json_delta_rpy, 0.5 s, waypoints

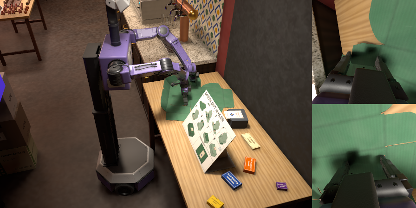R 516 36 17, 14 -2 -99, -12 -99 0, 94. L 609 249 40, 28 47 -84, -11 -85 -52, 74. Base. Camera 301 -1591 1279, -1 78 -62, 100 -1 -3

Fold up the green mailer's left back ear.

{"right": {"position": {"x": -1.0, "y": 0.6, "z": -10.1}, "rotation": {"roll": -0.1, "pitch": 0.4, "yaw": 1.2}}, "left": {"position": {"x": 2.4, "y": 8.0, "z": -5.5}, "rotation": {"roll": -18.8, "pitch": 2.9, "yaw": -1.0}, "grip": 1.00}}
